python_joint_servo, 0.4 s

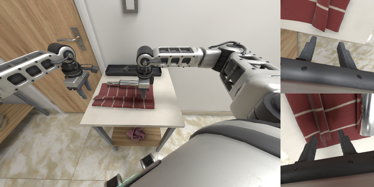R joints 76 53 -83 114 -103 89 0, 409 -215 65, 6 -3 -100, 87 -50 7, 47. L joints 83 14 -85 67 -98 91 -67, 531 54 81, 0 0 -100, -86 50 0, 48. Torso joints 370. Base. Head -28 48. Camera 110 -37 441, 59 -31 -74, -47 -88 0
right.servo_j([1.328, 0.933, -1.452, 1.997, -1.800, 1.556, 0.006])
right.gripper.move(0.047)
left.servo_j([1.444, 0.238, -1.475, 1.173, -1.713, 1.583, -1.170])
left.gripper.move(0.048)
torso.move(0.370)
base.move(0.000, 0.000, 0.000)
head.move(-0.487, 0.839)

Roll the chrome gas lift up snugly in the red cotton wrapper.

right.servo_j([1.237, 1.036, -1.477, 2.017, -1.811, 1.469, -0.065])
left.servo_j([1.371, 0.096, -1.518, 1.004, -1.761, 1.489, -1.187])
